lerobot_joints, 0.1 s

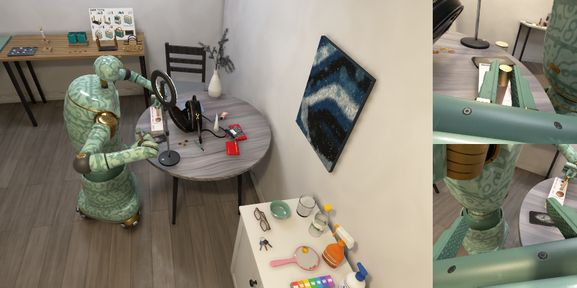R joints 87 113 -67 118 -58 127 -157, 253 -351 295, -30 88 -37, 86 42 30, 110. L joints 63 62 -73 95 -41 88 -137, 430 182 106, -27 -96 1, -96 27 -1, 18. Torso joints 191. Base. Camera 279 -1529 1306, 25 69 -68, 95 -29 5
{"right_j1.pos": 86.9, "right_j2.pos": 113.5, "right_j3.pos": -67.2, "right_j4.pos": 118.5, "right_j5.pos": -57.8, "right_j6.pos": 127.2, "right_j7.pos": -157.4, "right_grip.pos": 100, "left_j1.pos": 63.1, "left_j2.pos": 62.4, "left_j3.pos": -73.0, "left_j4.pos": 94.7, "left_j5.pos": -40.7, "left_j6.pos": 88.3, "left_j7.pos": -136.8, "left_grip.pos": 16, "t1.pos": 190.6, "forward.pos": 0.0, "left.pos": 0.0, "turn_left.pos": 0.0}

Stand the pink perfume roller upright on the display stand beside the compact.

{"right_j1.pos": 87.0, "right_j2.pos": 113.5, "right_j3.pos": -67.1, "right_j4.pos": 118.5, "right_j5.pos": -57.8, "right_j6.pos": 127.3, "right_j7.pos": -157.4, "right_grip.pos": 100, "left_j1.pos": 62.9, "left_j2.pos": 61.7, "left_j3.pos": -74.0, "left_j4.pos": 93.3, "left_j5.pos": -41.0, "left_j6.pos": 88.7, "left_j7.pos": -138.3, "left_grip.pos": 11, "t1.pos": 190.3, "forward.pos": 0.1, "left.pos": -0.1, "turn_left.pos": 0.0}
